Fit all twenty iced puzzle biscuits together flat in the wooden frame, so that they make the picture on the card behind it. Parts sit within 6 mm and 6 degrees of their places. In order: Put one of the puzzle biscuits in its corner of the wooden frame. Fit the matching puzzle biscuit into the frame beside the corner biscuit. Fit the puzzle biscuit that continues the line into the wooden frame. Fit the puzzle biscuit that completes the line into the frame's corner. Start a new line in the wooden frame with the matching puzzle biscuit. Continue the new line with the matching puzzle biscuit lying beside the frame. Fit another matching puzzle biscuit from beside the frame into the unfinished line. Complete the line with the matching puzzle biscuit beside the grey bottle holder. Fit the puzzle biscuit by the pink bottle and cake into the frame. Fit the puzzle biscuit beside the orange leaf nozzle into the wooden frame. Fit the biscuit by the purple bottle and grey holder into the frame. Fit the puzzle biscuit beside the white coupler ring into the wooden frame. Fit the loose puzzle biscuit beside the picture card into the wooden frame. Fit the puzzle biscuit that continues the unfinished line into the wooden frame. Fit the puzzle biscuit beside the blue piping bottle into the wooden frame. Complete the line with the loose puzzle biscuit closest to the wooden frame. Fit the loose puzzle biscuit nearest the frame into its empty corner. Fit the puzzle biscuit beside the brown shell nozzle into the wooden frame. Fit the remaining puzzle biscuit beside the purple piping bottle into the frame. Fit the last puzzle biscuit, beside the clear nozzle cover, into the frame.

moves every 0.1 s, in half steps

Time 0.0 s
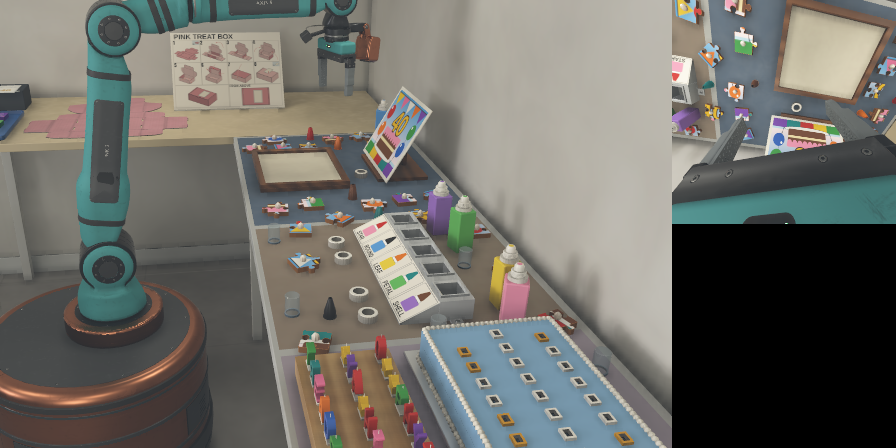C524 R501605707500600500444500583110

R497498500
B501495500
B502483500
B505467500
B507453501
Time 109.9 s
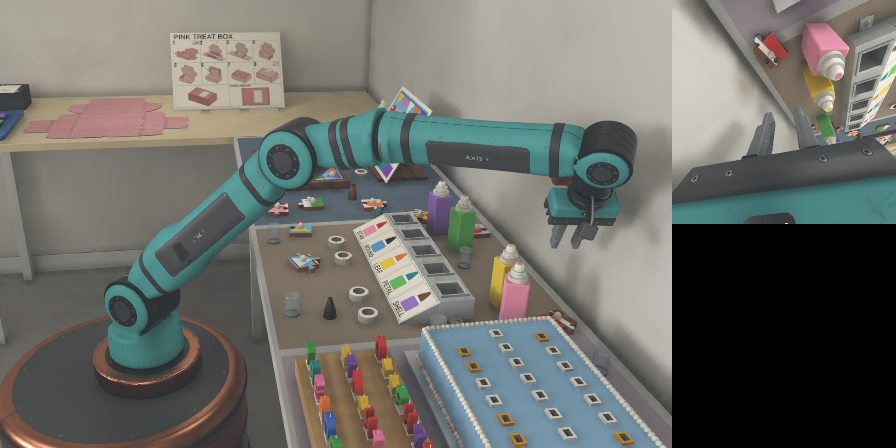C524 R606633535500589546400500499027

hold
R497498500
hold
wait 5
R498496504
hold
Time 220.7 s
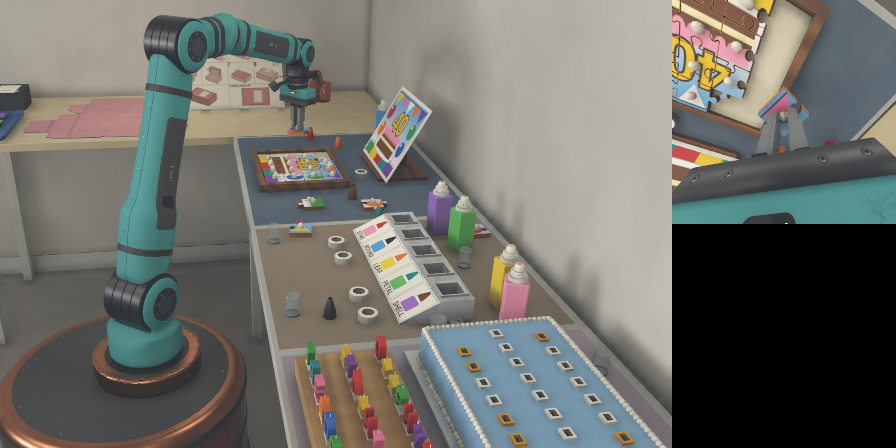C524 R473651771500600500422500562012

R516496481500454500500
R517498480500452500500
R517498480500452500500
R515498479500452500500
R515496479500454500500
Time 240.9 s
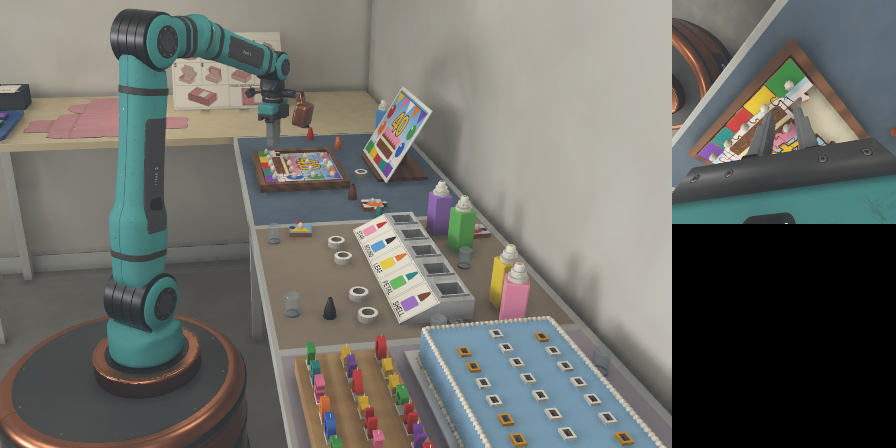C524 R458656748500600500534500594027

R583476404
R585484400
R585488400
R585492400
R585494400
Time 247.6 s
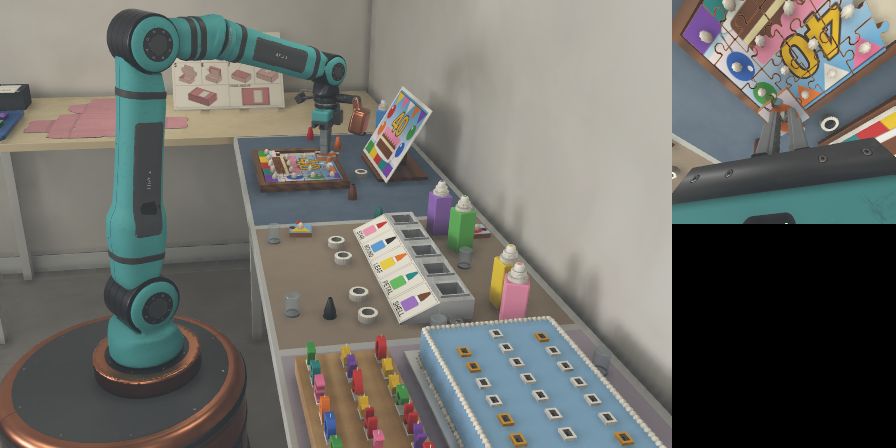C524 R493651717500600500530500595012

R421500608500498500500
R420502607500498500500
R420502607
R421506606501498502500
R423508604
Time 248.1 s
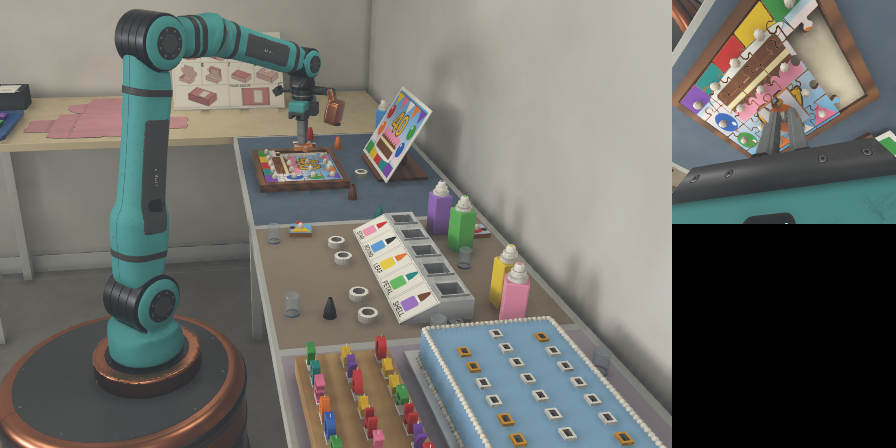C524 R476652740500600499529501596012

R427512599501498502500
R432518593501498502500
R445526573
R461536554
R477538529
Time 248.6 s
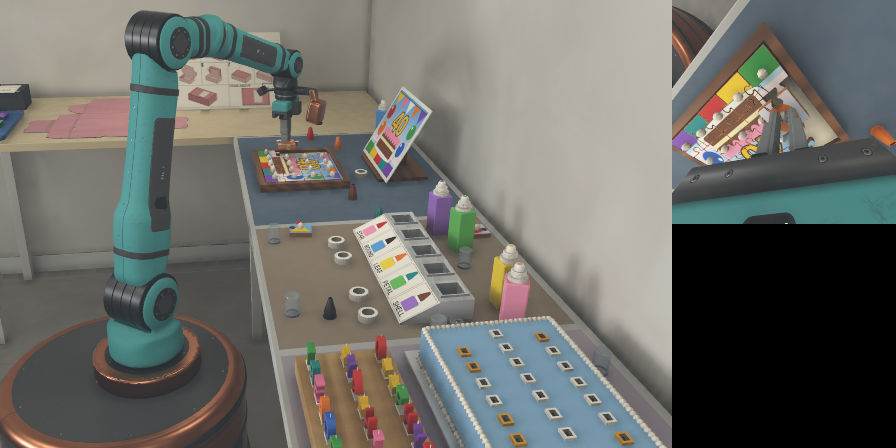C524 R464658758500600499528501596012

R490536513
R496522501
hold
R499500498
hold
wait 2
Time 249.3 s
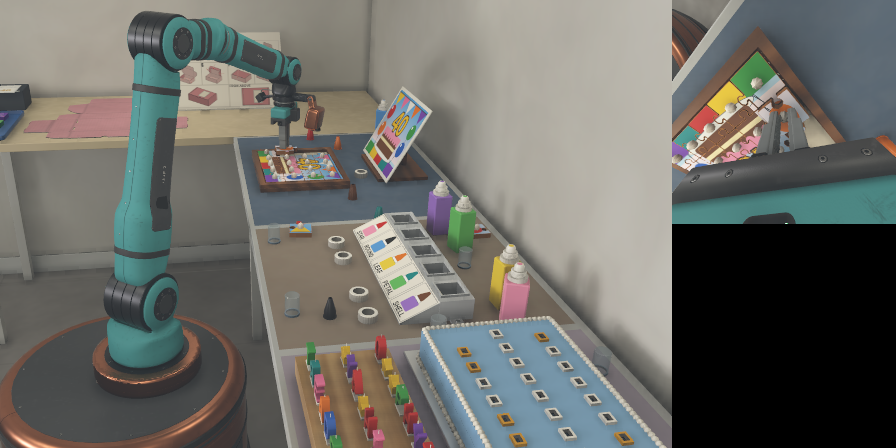C524 R463662759500600500528500596012

hold
hold
hold
hold
hold
R499496496
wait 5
R500500497500498500500
R500502497
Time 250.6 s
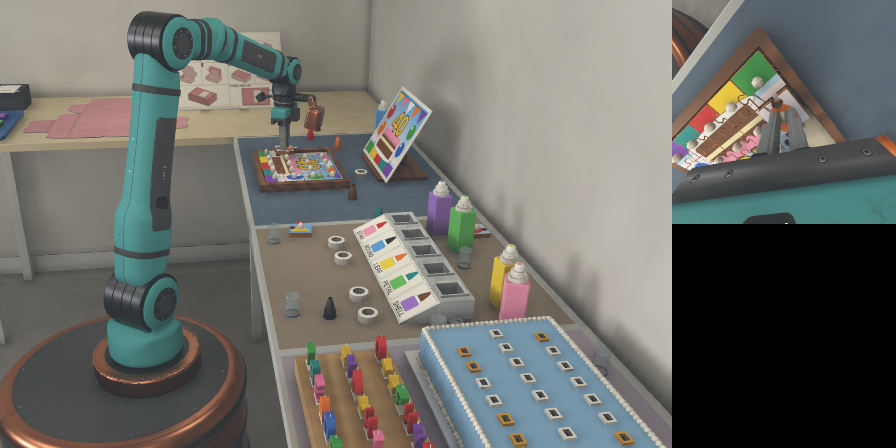C524 R463662758500600500527501596012

R500506497
R499508498
R499510498
R499510498
R499510498
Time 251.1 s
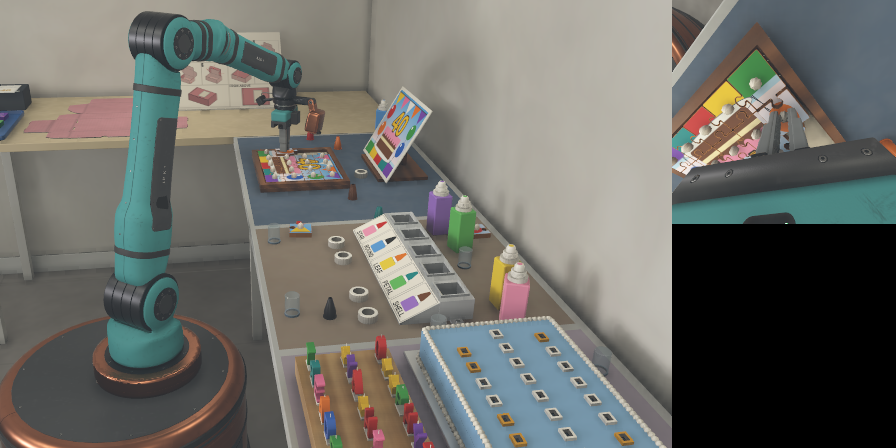C524 R464665759499600499527501596012

R499508498
R499506498
hold
hold
hold
R499498498502500499515
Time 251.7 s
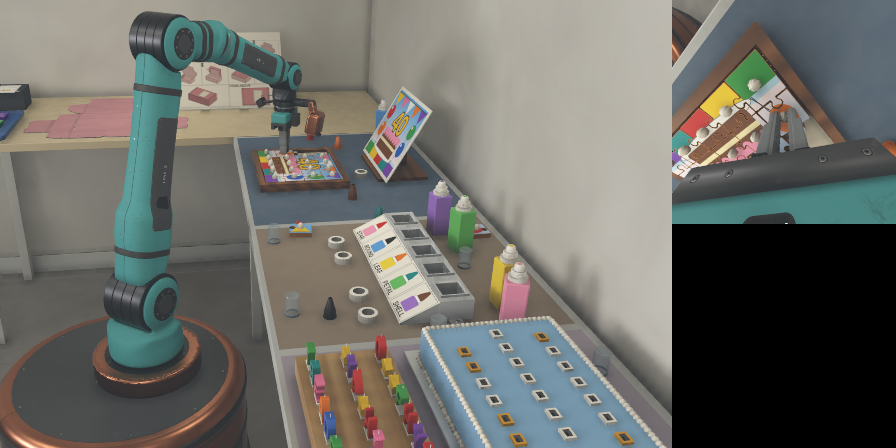C524 R464666759499600499527501596012

hold
hold
hold
R499486496
R499468496
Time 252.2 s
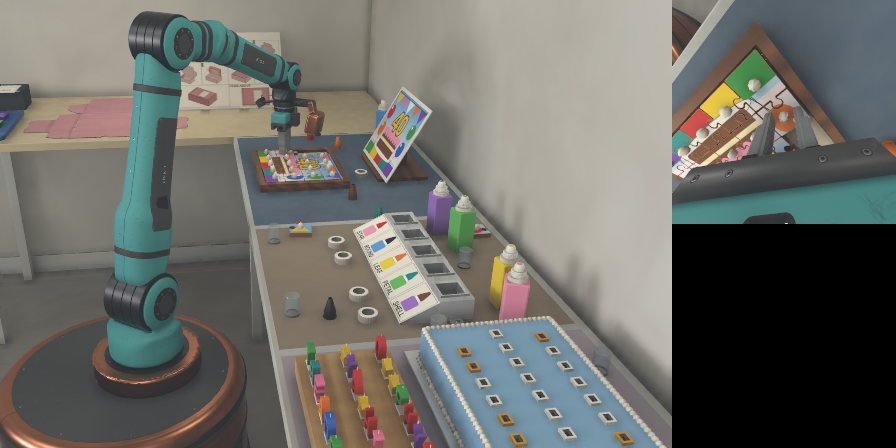C524 R464666758500600500527500596027

R501442494500496500500
R502416493500488500500
R512398483500478500500
R527386470500472500500
R547396450500468500500
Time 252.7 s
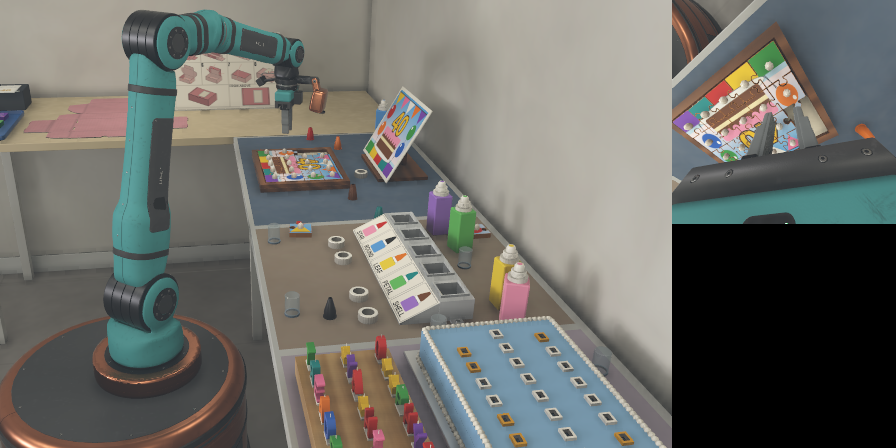C524 R467647755500600500514500599027

R566414431500466500500
R580438416500464500500
R588462407500464500500
R593480404500462500500
R593490401499462498500
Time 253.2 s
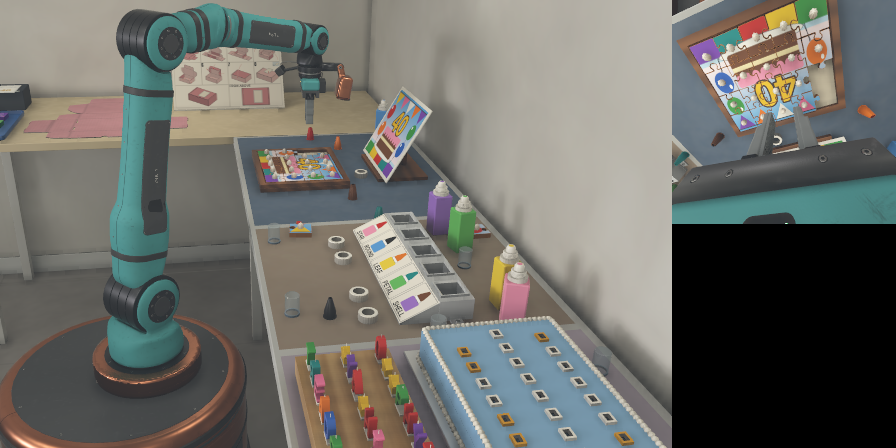C524 R485636737499600500487500599027

R593496401499460498500
R593498401499460498500
R594498402499460498500
R594498402499458498500
R593498401499458498500
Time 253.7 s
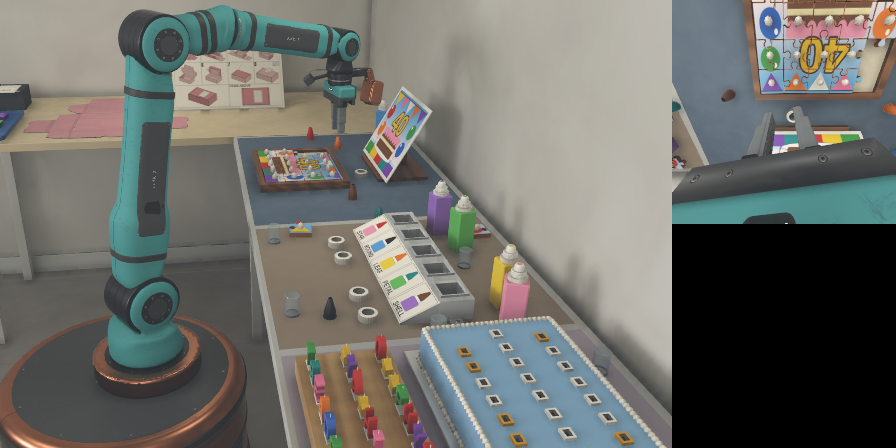C524 R506636716500600500457500590027

R593498401500458500500
R593498401500458500500
R594498402500456500500
R594498402499456498500
R594498402500456497500
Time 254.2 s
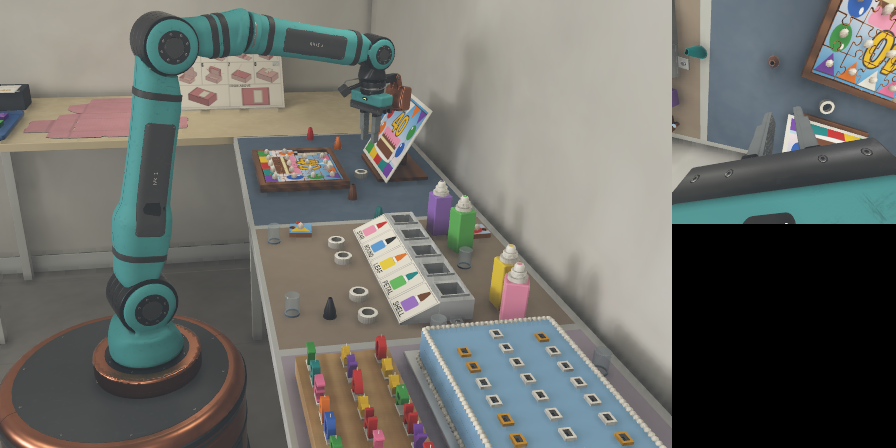C524 R527636695500600500430500572027

R593498401500456497500
R593496401499458498500
R594498402499458498500
R593498404499458498500
R593498404500458500500
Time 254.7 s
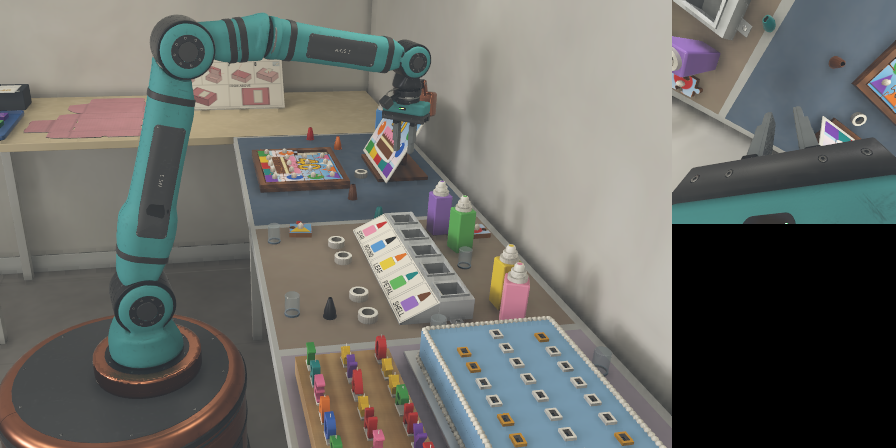C524 R547636674500600500411500546027

R593498404500458500500
R594498402499460498500
R594498402499460498500
R593498404499460498500
R593502404500462500500
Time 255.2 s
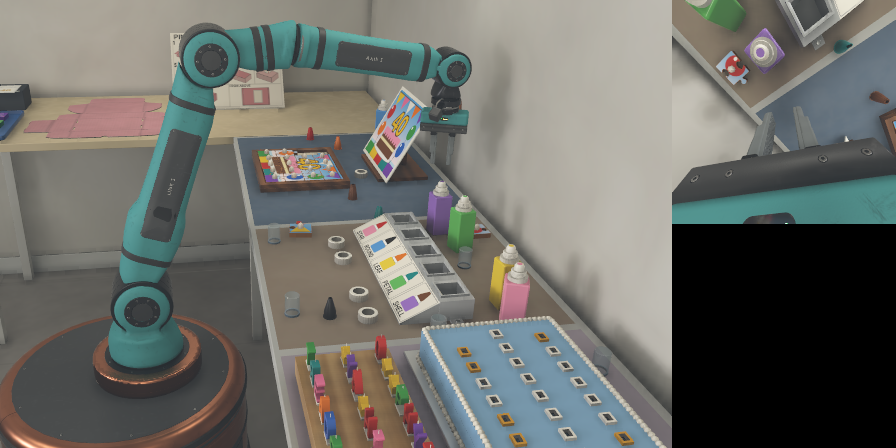C524 R568636653500600501401500516027

R591514405499464498500
R588528407499464498500
R579550419499466498500
R564570435497468500500
R544580455497474500500
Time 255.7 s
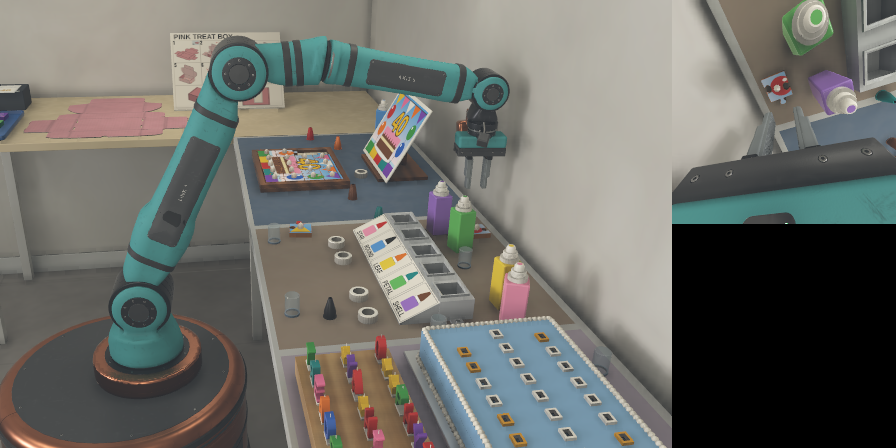C524 R586646635500600500400500490027

R525580474499478498500
R510568487500484500500
R502554496
R500534500
R497516502
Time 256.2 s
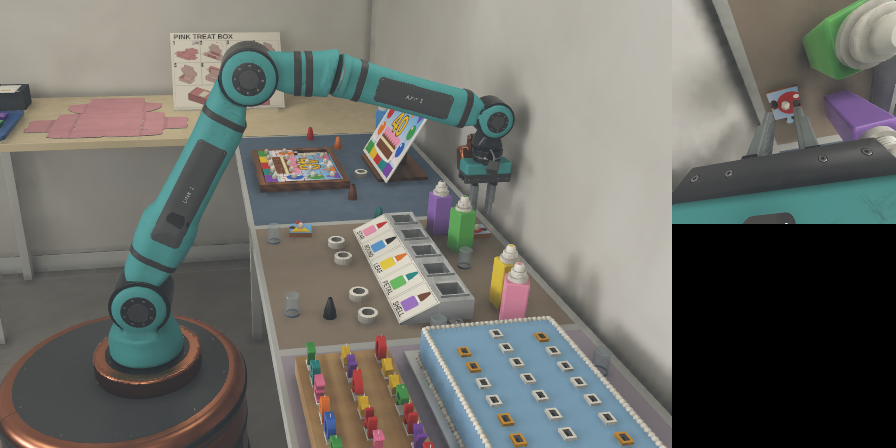C524 R589659632500600500402500481027

hold
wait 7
R497496502
hold
hold
hold
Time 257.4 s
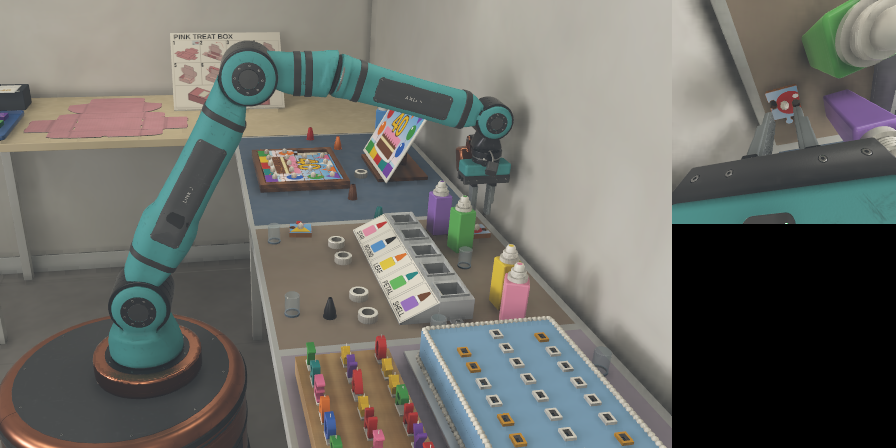C524 R588660633500600500402500481027

R497506502
R495516504
R495528504
R497534502
R497534502
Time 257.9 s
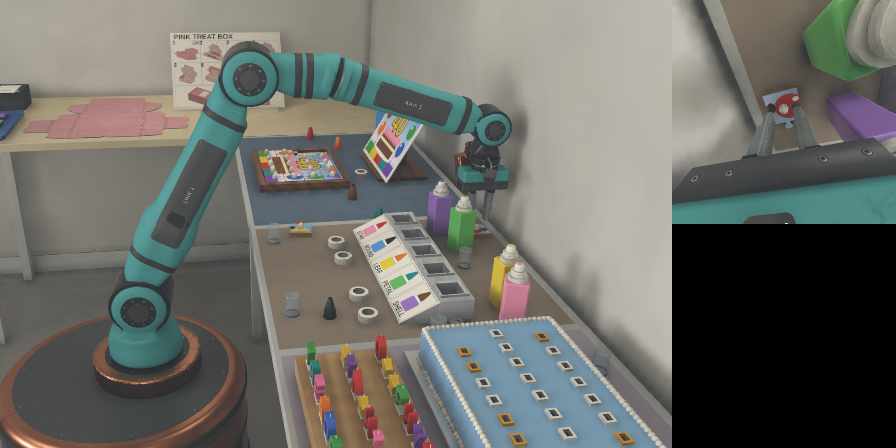C524 R588665633500600500402500481027

R497530502
R498522501
R498516501
hold
hold
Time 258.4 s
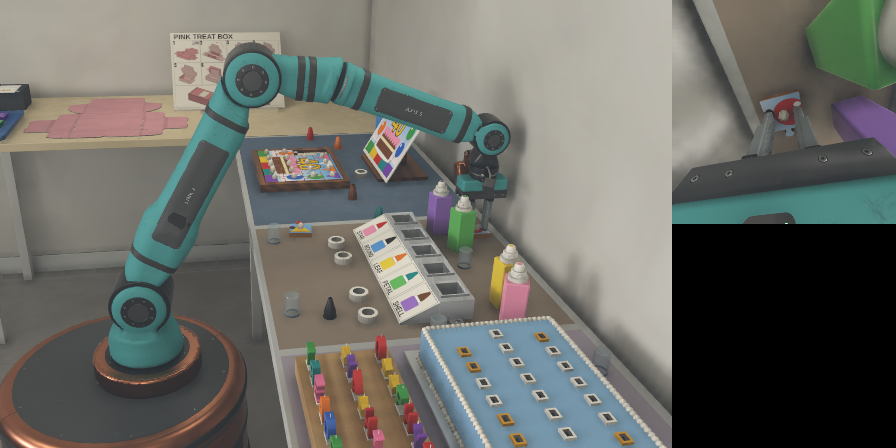C524 R588669633500600500402500481027

hold
R497498500500500500483
hold
hold
R498498501
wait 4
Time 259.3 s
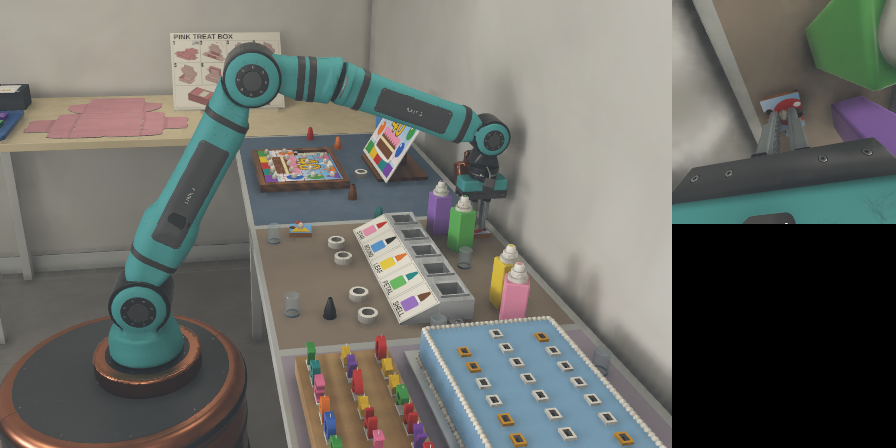C524 R588670633500600500402500481012

R498476501
R498452501
R497416500
R496390501
R494370502499506498500
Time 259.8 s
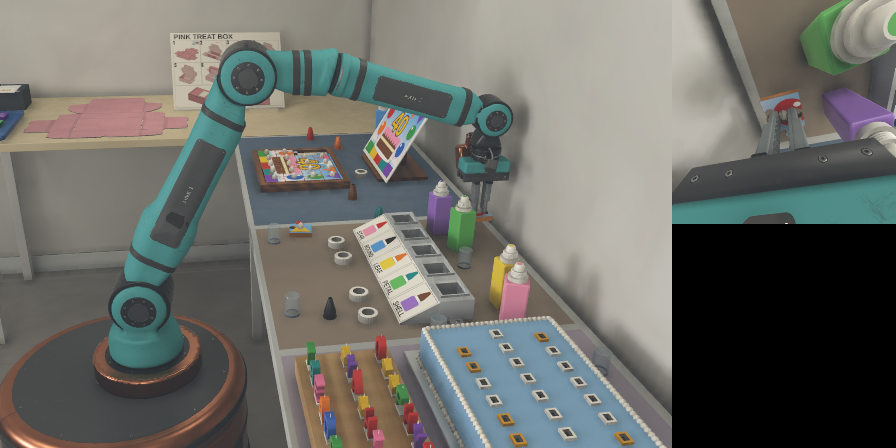C524 R588655633500600500402500481012

R487362510499512498500
R459380528500528500500
R428410551500542500500
R404444566500552500500
R396468572500554500500
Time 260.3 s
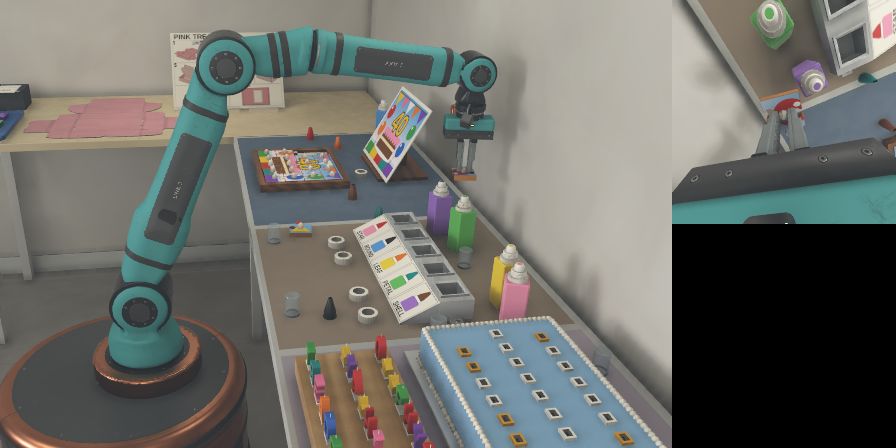C524 R576635642500600500400500508012

R398486574500556500500
R402494573500556500500
R405498570502556499500
R407498569503554500500
R408498568503554500500
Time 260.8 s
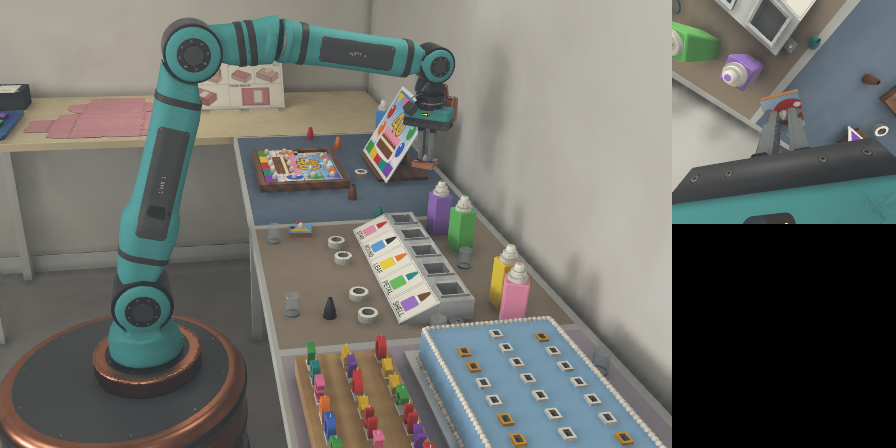C524 R555634657500600500412500548012

R411496568501556502500
R414498566500556500500
R417498566500556500500
R418498568500556500500
R420498570501556502500
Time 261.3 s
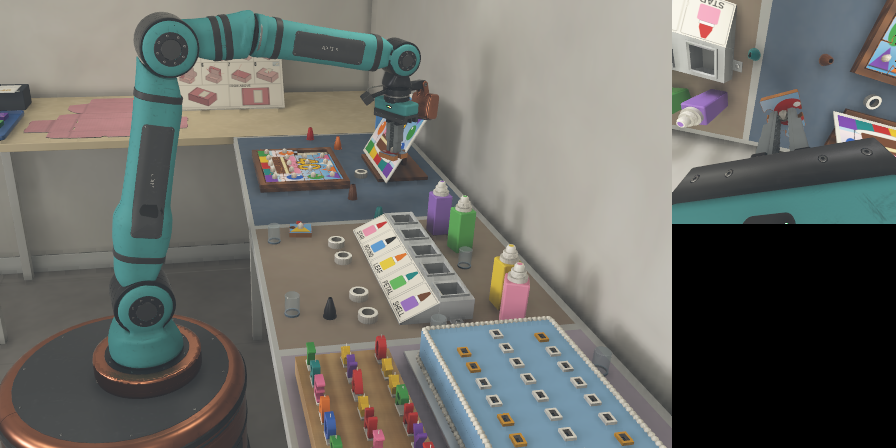C524 R537634672500600500440501580012

R421496568503556500500
R423498567503556500500
R425496570500554500500
R426498572500554500500
R430498574500556500500
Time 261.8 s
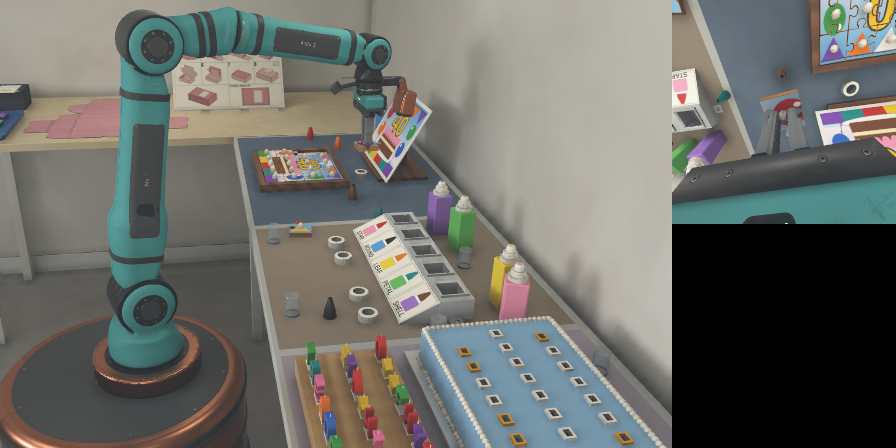C524 R521634688501600500478500597012

R430498574503556500500
R432498573501556502500
R433500574501556502500
R436500578500556500500
R436500582500556500500
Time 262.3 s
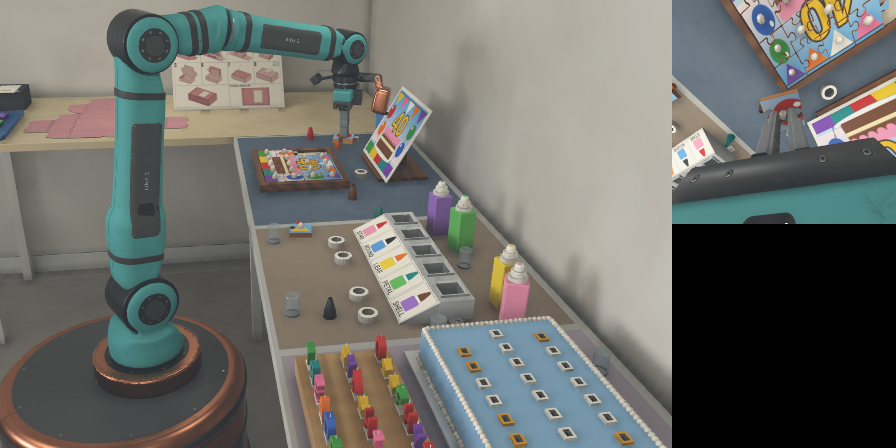C524 R506634705501600500520500598012

R439500585502554499500
R442504586503554500500
R443506587503556500500
R444508589501556502500
R444510592501556502500
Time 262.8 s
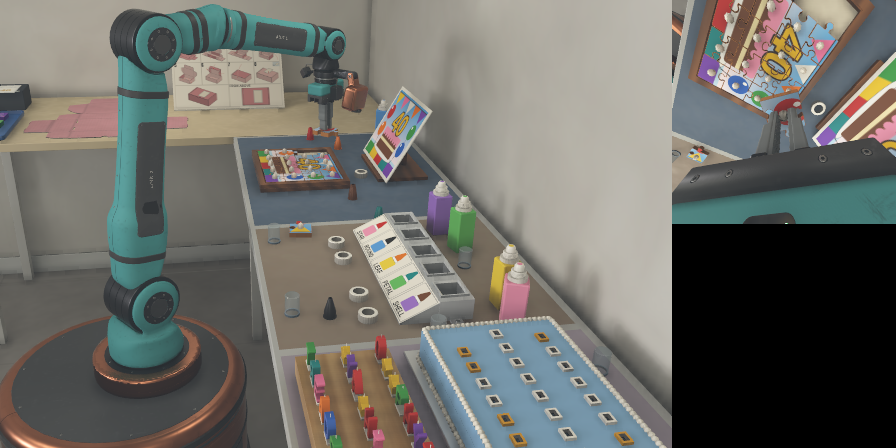C524 R494636724501600500559499581012

R446512595500556500500
R450518597500556500500
R451522599500556500500
R452532600501554502500
R452542600503554500500
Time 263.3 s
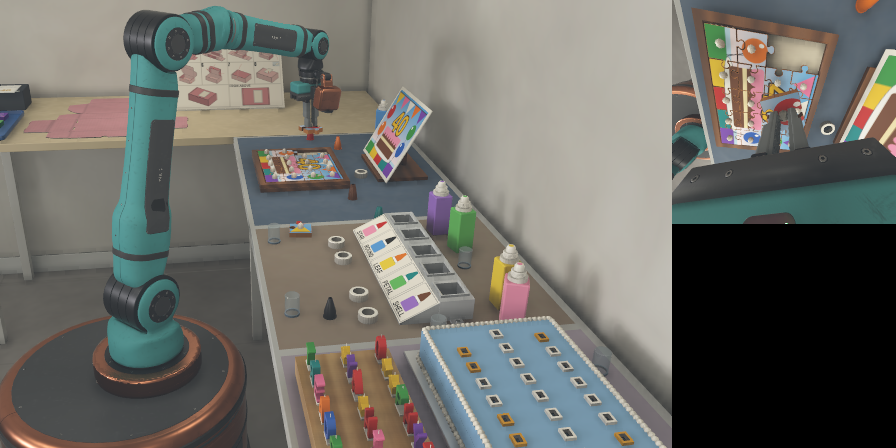C524 R483641746501600499587499550012

R456556592503552500500
R462568580503550500500
R475574556501544502500
R485574534501536502500
R492564516500522500500
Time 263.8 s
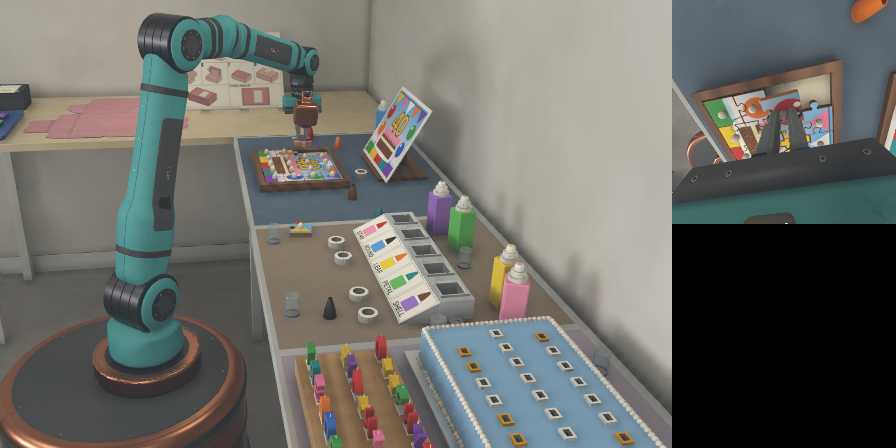C524 R477657761501600500598500518012

R496548505
R497528500
hold
hold
R500496497
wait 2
